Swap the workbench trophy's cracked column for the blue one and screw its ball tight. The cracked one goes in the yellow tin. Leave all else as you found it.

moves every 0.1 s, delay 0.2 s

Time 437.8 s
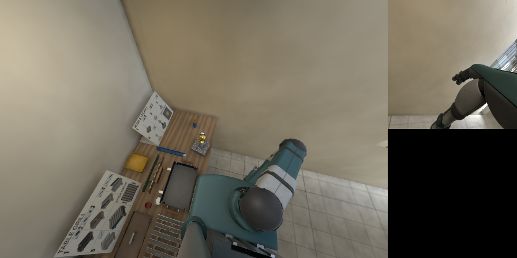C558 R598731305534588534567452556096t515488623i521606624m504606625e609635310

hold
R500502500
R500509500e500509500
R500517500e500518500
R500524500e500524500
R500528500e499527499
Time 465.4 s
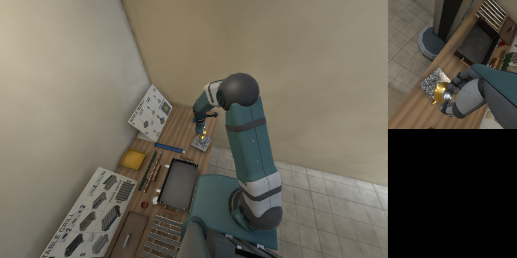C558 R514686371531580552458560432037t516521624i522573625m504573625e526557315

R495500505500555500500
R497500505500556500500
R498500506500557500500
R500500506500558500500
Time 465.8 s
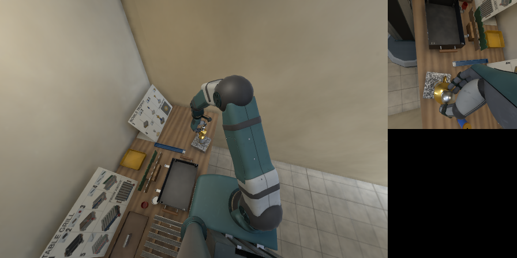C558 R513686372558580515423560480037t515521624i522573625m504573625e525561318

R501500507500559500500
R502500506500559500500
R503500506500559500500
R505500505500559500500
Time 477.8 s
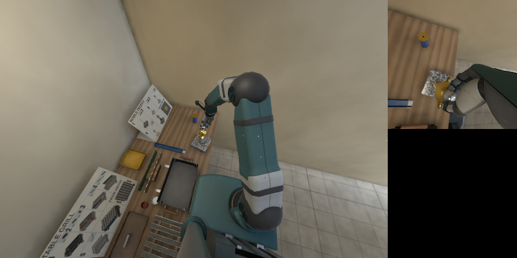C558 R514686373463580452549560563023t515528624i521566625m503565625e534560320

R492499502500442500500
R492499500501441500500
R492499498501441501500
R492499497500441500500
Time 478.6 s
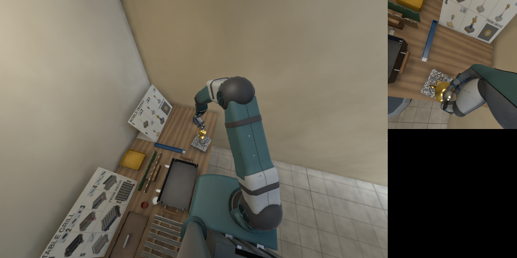C558 R513686372551580468432560543023t516527624i521566625m503565625e527564321

R498499493500442500500
R500499493500443500500
R501499493500444500500
R502499494500444500500
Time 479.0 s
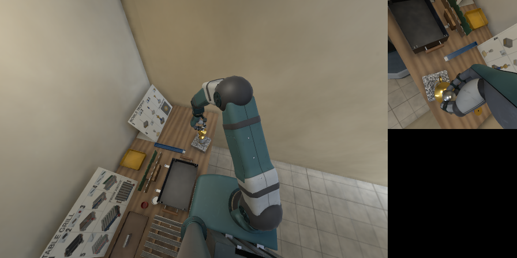C558 R514686372558580516423560479023t516527624i521566625m504564625e525560318

R504499494499445500500
R504499495499447500500
R504499497500457500500
R503499498500469500500
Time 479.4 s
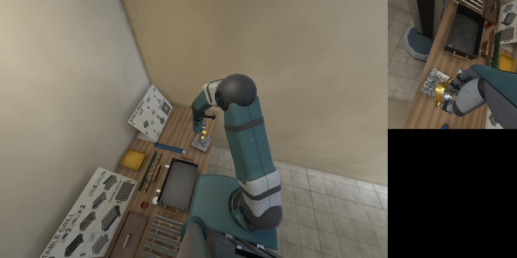C558 R514686372531580552459560431023t516527624i521566625m504564625e526557315

R502499498500483500500
R500498499
R500497499
hold
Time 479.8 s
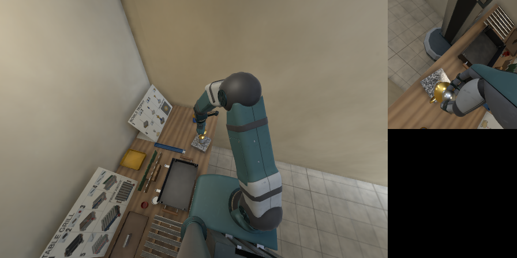C558 R514685371514580559481561423023t516527624i521566625m504564625e527555314

hold
R500500500
hold
R500496500t500520494
R499490500500501500500
R495483501500506500500
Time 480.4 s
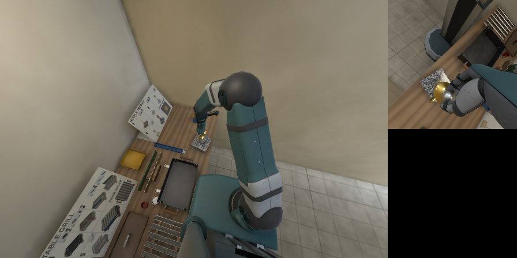C558 R514685371514580559481560423023t516527624i521566625m504565625e527555313

R488481502500513500500
R479491505500521500500
R474505507500527500500
R473516508500532500500
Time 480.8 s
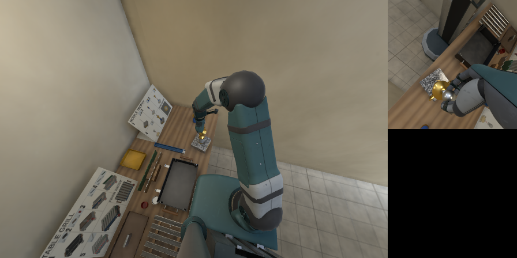C558 R511678372521580557472560426023t515527624i521566625m504565625e525553311

R476520507500533500500
R479522506500534500500
R482524505500536500500
R484526506500537500500
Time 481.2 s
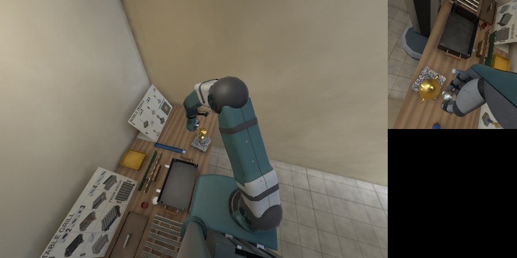C558 R502685374544580541442560445023t515527624i521566625m504565625e518563317

R486526506501537500500
R487526506501537500500
R489527506501537500500
R490528506501538500500
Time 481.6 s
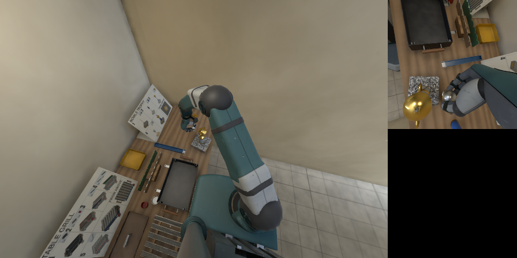C558 R496695375559580513422560481023t515527624i521566625m504565625e514575322

R491528506501538500500
R492527505501539500500
R493528505500539500500
R493528505500539500500
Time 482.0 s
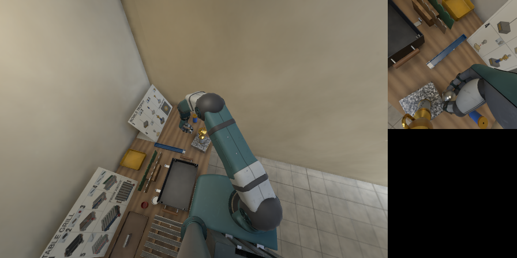C558 R491707377558580481424561524023t515527624i521566625m504565625e512587327

R493529505501539500500
R494528504501539500500
R495528503501539500500
R495528503501539500500
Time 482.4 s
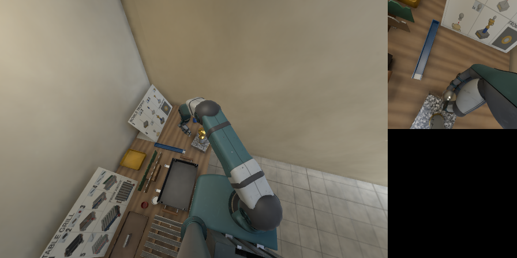C558 R488719378539579453449561561023t515528624i521566625m504565625e512599330

R495530503501538500500
R495533503501534500500
R496535502501529500500
R497531501501520500500
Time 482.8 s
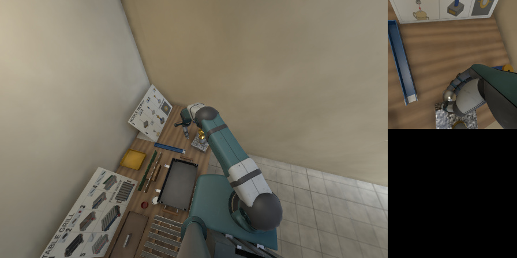C558 R484731378510579440488561578023t515528624i521566625m504565625e513610332

R499524500501510500500
R499513500
hold
R500500500
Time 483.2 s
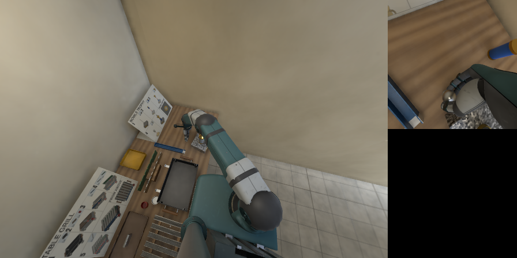C558 R483742379495580440507561579023t515528624i521566625m504565625e513620332

Rm501493497
hold
R501504500500501500500
R502510500
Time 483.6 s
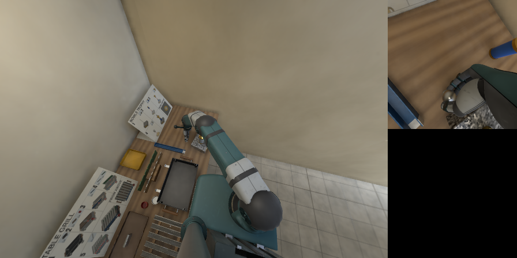C558 R483743379495580440507560579023t515527624i521566625m504565625e513619332

R502512500
R501509500
R500505500
hold
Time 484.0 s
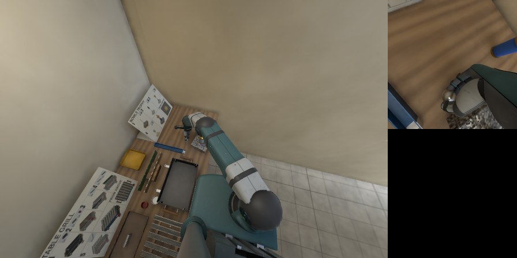C558 R483747379494580440508560579023t515527624i521566625m504565625e513624331

hold
Rt501515496i499490497m501495498
Rt500505499i500497499m500498499
Rt500499500i500501500m500501500
Rt500497500i500503500m500503500
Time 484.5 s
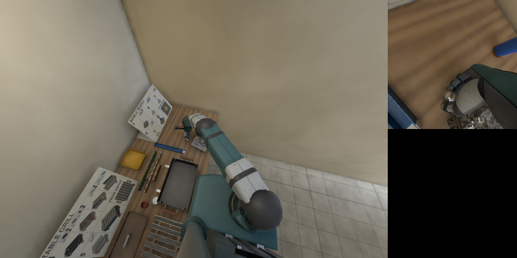C558 R483747379494580440508560579024t515527624i521567625m504565625e513624331

Rt500495500i500505500m500505500
Rt500491500i500510500m500511500
Ri500507500m500509500
Rt500496500m500506500
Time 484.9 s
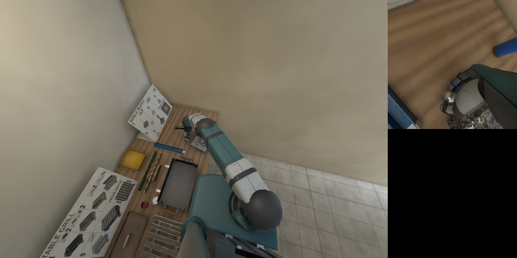C558 R483748379494580440508560579034t515522625i522572625m504570625e513624331

Rm500501500
hold
hold
hold
R500499500
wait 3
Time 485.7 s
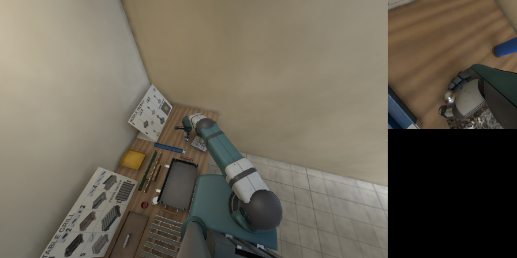C558 R483747379494580440508560579043t515518625i521576625m504576625e513624331

R501493504t500488500i500511500m500512500
R502483507t500478500i500522500m500523500
R505468507503497501500m500521500
R509457501506492502500
R514451487510485503500
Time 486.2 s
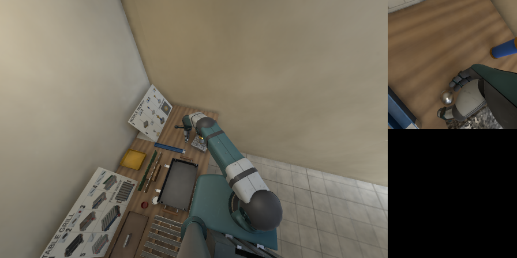C558 R484743381494580440507560580072t515504625i522591626m504591626e514618332

R519450473513479503500
R522450465515475502500
R522451463516474501500
R521455466517474500500
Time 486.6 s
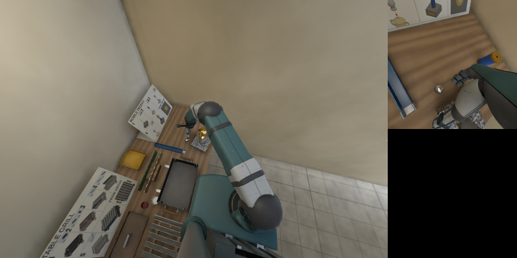C558 R490723375503589454485546588087t515496625i522598625m504598625e516586329

R519459470519473498500
R518465475520472496500
R516471479522472494500
R514477485523473493500
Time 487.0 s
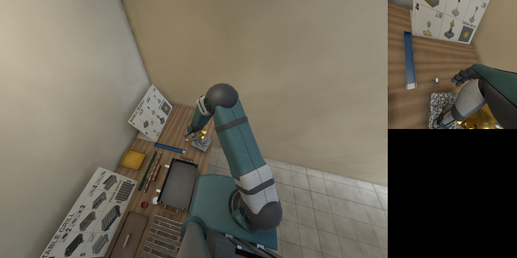C558 R499705363516597483452522585088t515495625i522598625m504598625e521564318

R512482489524474491500
R510487493525475489500
R509491496526476488500
R508494500526479487500
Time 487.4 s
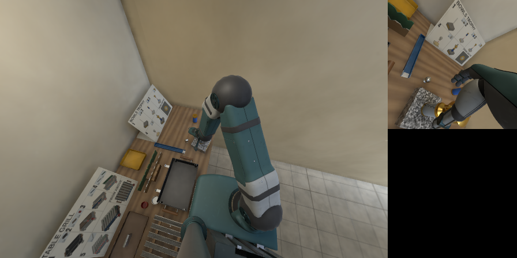C558 R504695359525594524424503565088t515495625i522598625m504598625e522557314

R507497502524483488500
R505500502518488490500
R504502502512492493500
R502501502507496496500
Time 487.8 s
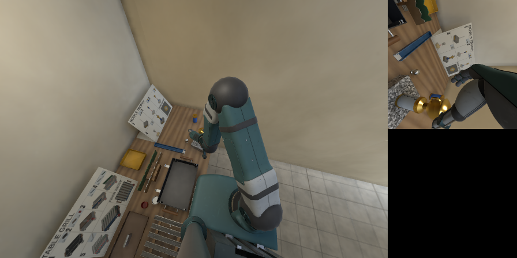C558 R507692360527574562409499542088t515495625i522598625m504598625e521563318

hold
hold
hold
R503506505500501500500t500504500i500495500m500495500
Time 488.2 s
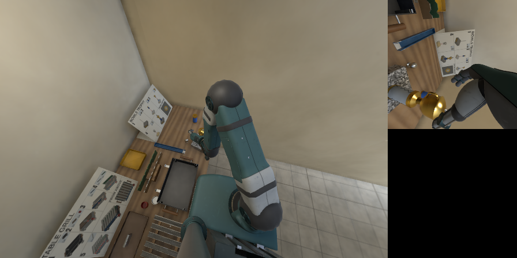C558 R508691361527567569407500537088t515495625i522598625m504598625e520565319

R506512511500502500500
R509518518500504500500t500504500i500495500m500495500
R510521521500504500500t500504500i500495500m500495500
R510519519500504500500t500504500i500495500m500495500
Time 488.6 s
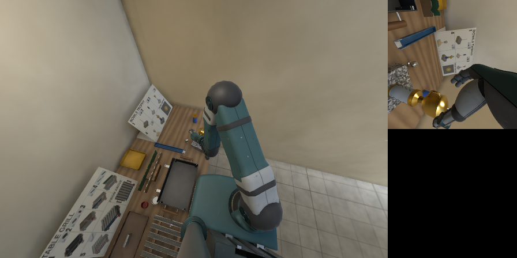C558 R510695364529567569408500539080t515499625i521593625m504594625e521569323

R507515515500503500500t500504500i500495500m500495500
R504508508t500504500i500495500m500495500
Rt500504500i500495500m500495500
Rt500504500i500495500m500495500
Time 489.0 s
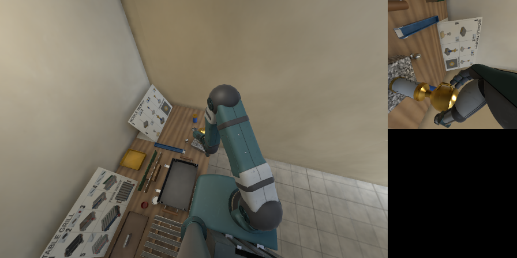C558 R513702371532567567410500544070t515503625i521588625m504589625e523576327

Rt500504500i500495500m500495500
Rt500504500i500495500m500495500
Rt500504500i500495500m500495500
Rt500504500i500495500m500495500
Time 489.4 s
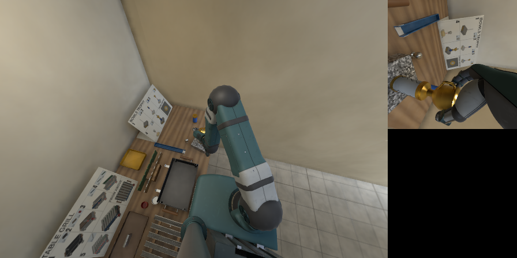C558 R513702371533567567410500544059t515508625i521582625m504583625e523576327

Rt500504500i500495500m500495500
Rt500504500i500495500m500495500
Rt500505500i500497500m500499500
Rt501518498i499489498m500495499
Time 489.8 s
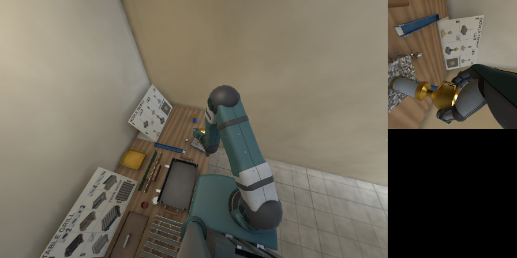C558 R513702371533567567410500544051t515511625i521576626m504577625e523576327

Rt502530494i499482496m500491498
Rt502533492i499479495m500489497
Rt502534491i499477494m500487496
R500498500i499476494
R500490500m501486497
R500479500m501487497
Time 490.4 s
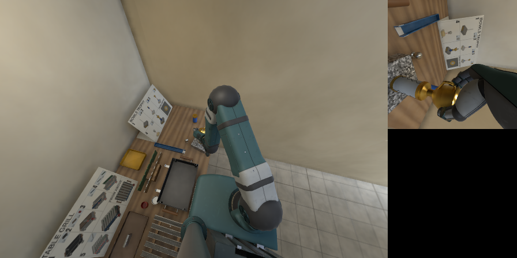C558 R513702371533567567410500544047t516514624i521576625m504577625e523575327

R500464500
R500451500
R501442500
R499441501
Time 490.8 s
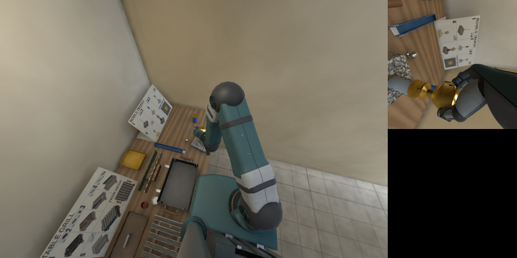C558 R513692371532567567410500544047t516513624i521575625m504577625e525563319

R488449507500498500500
R476464515500496500500
R469496523500495500500
R468526527500496500500
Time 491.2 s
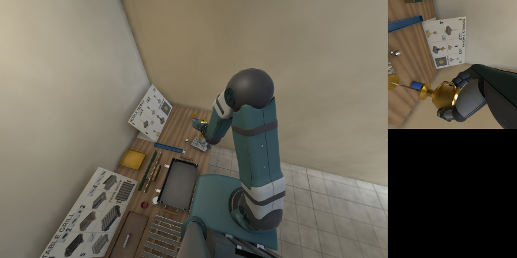C558 R510670373531567568409500542047t516513624i521575625m504576625e529546305

R472546527500497500500
R476551525500497500500
R480554522
R482555521
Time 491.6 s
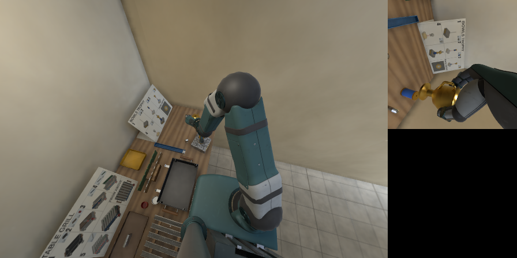C558 R498680384528567569407500537047t516513624i521575625m504576625e521561316

R482556521500499500500
R481556521500498500500
R481555521t501534491i500477494
R483555520
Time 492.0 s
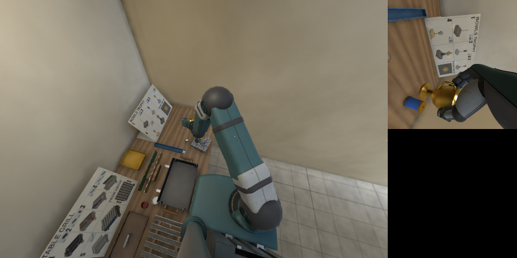C558 R491703393527567569406501535047t516513624i521575625m504576625e515583327

R486553517
R489549512501499501500
R493538506
R496526501
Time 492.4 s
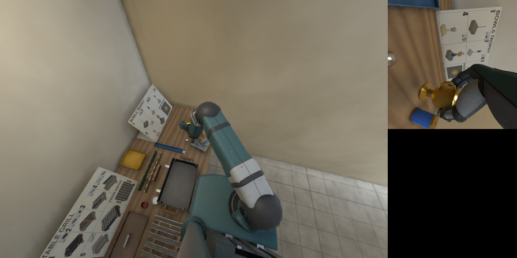C558 R485724402526567569406501534047t515513624i522575625m504577625e512605331

R498513499
hold
R500501499
hold
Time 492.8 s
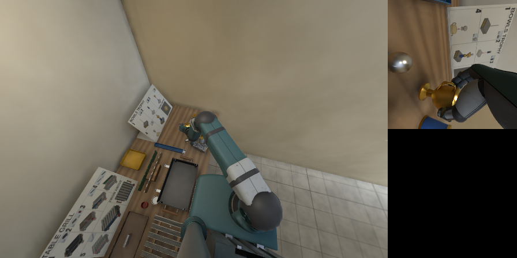C558 R483734403525567570406500534047t515513624i522575625m504577625e511613331

hold
hold
R500505500
R500510500501500501500
R500512500
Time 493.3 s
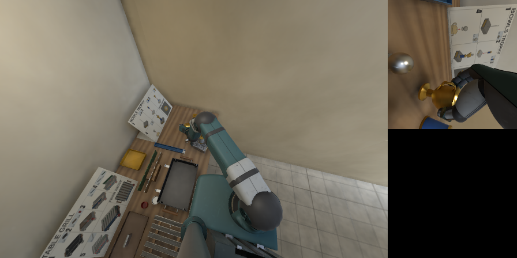C558 R483734403525567570406500534047t515513624i522575625m504577625e511614331

R500509500
hold
R500501499
hold
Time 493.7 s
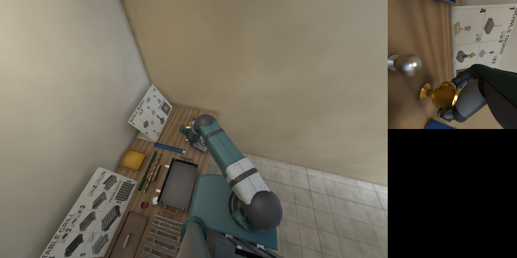C558 R483738403525566571406499534047t515513624i522575625m504577625e512618331

hold
Rt501518498i499489498m500493499
Rt501500500i500500501m500499500
Rt500498500i500502500m500502500
Rt500496500i500504500m500504500
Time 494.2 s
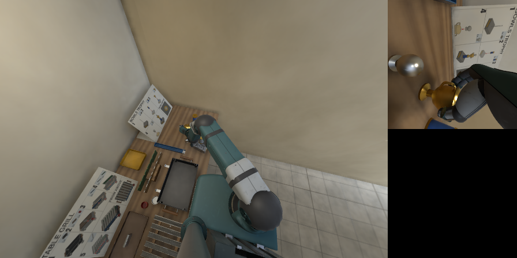C558 R483738403524566571406499534048t515513624i521575625m504577626e511618331

Rt500492499i500511499m500510499
Rt500488499i500516499m500514499
Rt500493500i500511500m500510500
Rm500505500
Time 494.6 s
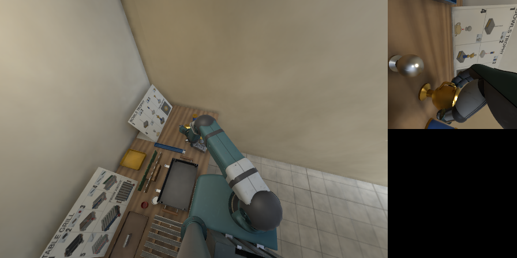C558 R483739403525566571406499534061t515507624i521583626m504584625e511618331

Rt500501500
Rt500502500
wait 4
R499494494500499500500t501499501i500501500m500501500
R497487487
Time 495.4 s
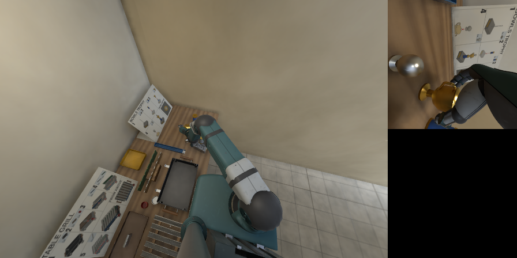C558 R483739403525566571406499534073t515503624i521591626m504591625e511618331

R495476478499498501500
R495467472497500504500
R504456475493507510500
R515449481490514517500
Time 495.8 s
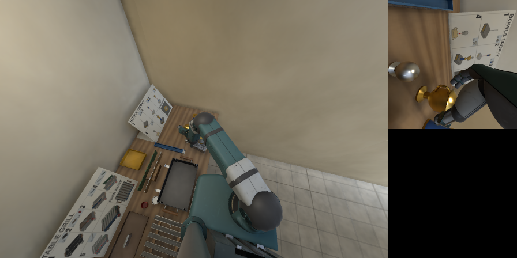C558 R482732396522567571405498532075t515501625i522592626m504592625e509607330

R523445486487520521500
R526446488486522523500
R527448489486523524500
R529454489487524524500
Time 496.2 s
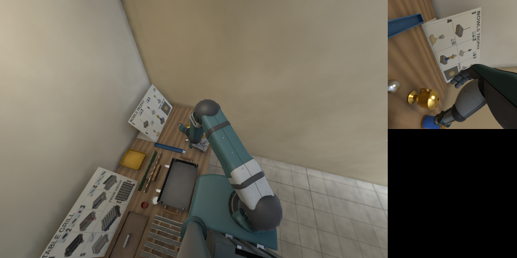C558 R487712388517581556416482552075t515502625i522592626m504592625e514583327

R530464489487526525500
R532475489487527526500
R532488488487528527500
R532499487488528527500
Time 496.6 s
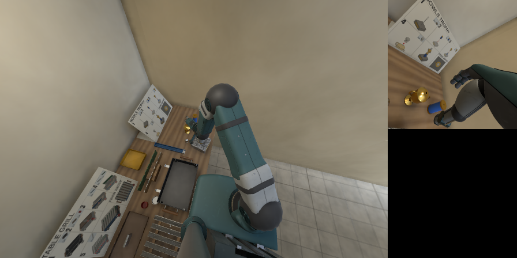C558 R497695382502593536448470580075t515502625i522592626m504592625e523567322

R532509486489528527500
R532518486490528527500
R531526486491528526500
R530531486492528526500
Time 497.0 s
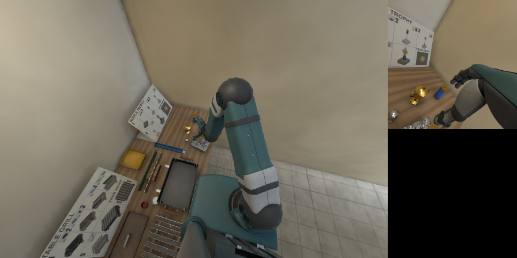C558 R509695376476594524496474596075t515502625i522592626m504592625e530568325

R528533486493526524500
R525532488494523521500
R519524491496517515500
R513516494497511510500
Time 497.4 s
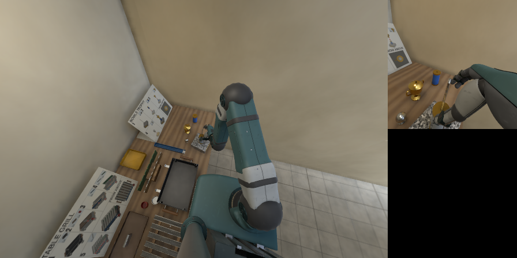C558 R519708370454584528539491592075t515502625i522592626m504592625e535581333

R507508496499506505500
R503503499
hold
R501500500
